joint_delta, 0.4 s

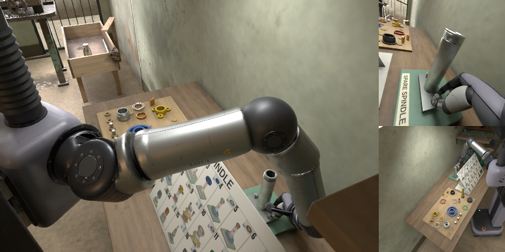R joints 127 48 -33 90 67 -52 -111, 379 -411 55, -5 42 -91, 99 12 0, 1, tips 13 29 104, 13 49 106, 5 37 56, -9 35 49. Torso joints 844. Base. Camera -122 -456 730, 66 42 -62, 53 -85 -1

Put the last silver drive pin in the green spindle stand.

R492506508494499501499499t500506498i501493498m500500500r500501499 B500500500
